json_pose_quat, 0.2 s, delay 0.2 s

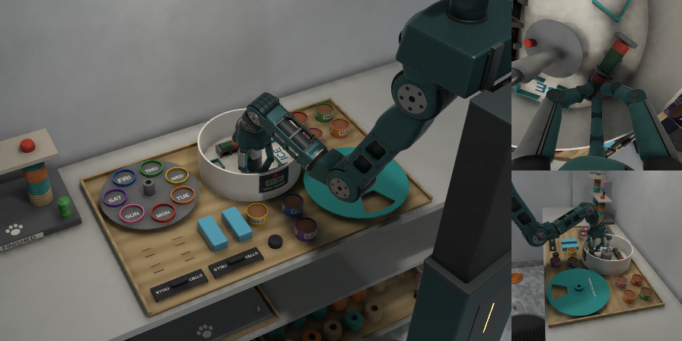R 522 59 68, -7 1 -100, -98 20 7, 14, tips 0 -15 153, 14 8 153, -13 7 152. Base. Camera -567 960 1333, 57 -48 -67, -64 -77 0
{"arm": {"position": [0.522, 0.059, 0.068], "rotation": [0.022, 0.632, -0.774, -0.026], "gripper": 0.014, "thumb": [0.000, -0.015, 0.153], "index": [0.014, 0.008, 0.153], "middle": [-0.013, 0.007, 0.152]}, "base": [0.000, 0.000, 0.000]}

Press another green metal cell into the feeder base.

{"arm": {"position": [0.571, 0.049, 0.129], "rotation": [0.014, 0.617, -0.787, -0.016], "gripper": 0.013, "thumb": [0.000, -0.015, 0.152], "index": [0.013, 0.008, 0.152]}}
